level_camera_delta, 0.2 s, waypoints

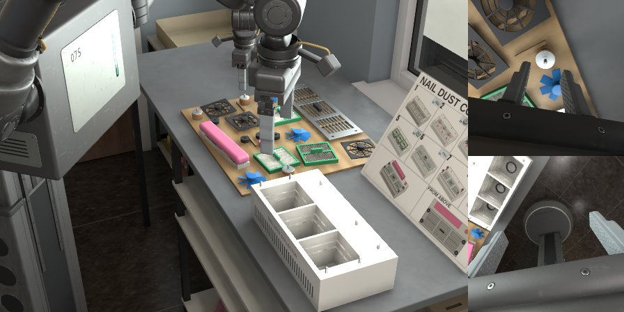R 63 553 942, 0 100 0, -31 0 -95, 110. L 20 907 1820, 0 100 0, 31 0 95, 41. Base. Camera 988, -1 54 84, 100 1 0

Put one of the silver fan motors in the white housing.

R500500500 L499520500 B500500500
